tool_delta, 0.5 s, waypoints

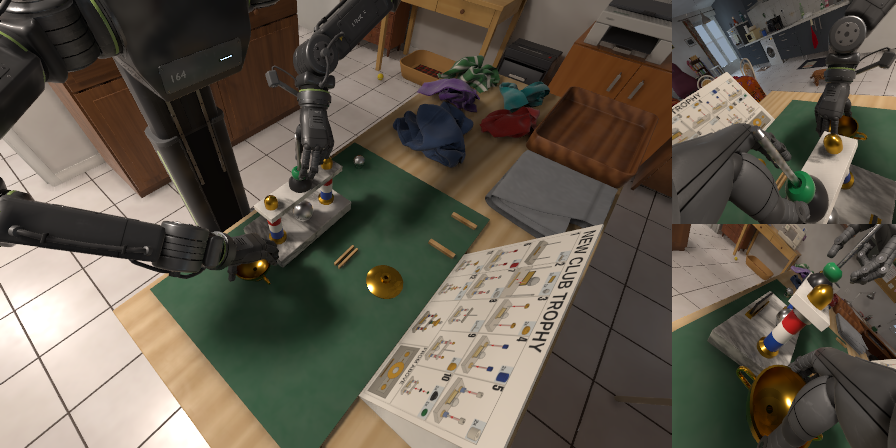R -158 573 331, 0 100 0, 73 0 68, 77, tips 13 -10 103, 18 83 105, 3 77 105, -11 75 102, -23 72 93. L -57 439 489, -26 96 -8, -31 0 95, 45, tips 12 -10 104, 20 -68 106, 6 -68 105, -8 -34 55, -18 -33 50. Base. Camera 657, 2 79 61, 100 -3 0

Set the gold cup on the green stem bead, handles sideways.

R493507390500500550485t499520503i500494501m500489499r500498500l499502499 L421434509500499500499t500499500i500500500m500500500l500500500 B500500500
